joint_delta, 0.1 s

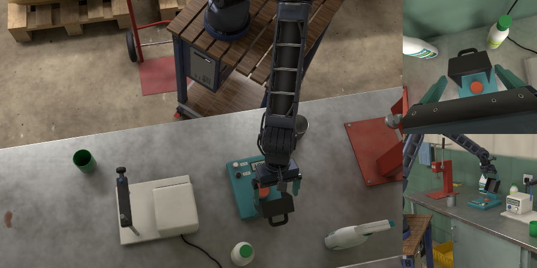R joints -59 29 -24 98 30 31 150, 750 474 196, 30 34 -89, 74 -67 0, 110. Camera 1116 437 1303, -33 -21 -92, -57 82 2

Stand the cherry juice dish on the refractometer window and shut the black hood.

R506535503462503514506497
